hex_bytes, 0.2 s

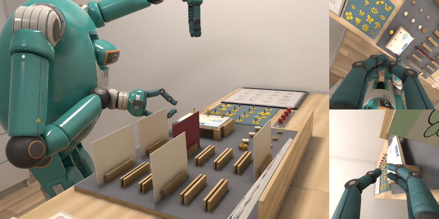R 13 270 1028, 98 18 9, -15 95 -29, 11, tips 0 -14 145, 12 14 146, -12 14 146. L 105 38 1136, 0 100 0, 3 0 -100, 0, tips 0 5 145, 12 -3 146, -12 -3 146. Base. Camera 375, -1 26 97, 100 5 0

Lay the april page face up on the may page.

89E7508F0800800800E5C80080080080080F800800800800800800800800800800FFF800800800800800800800800800800800800
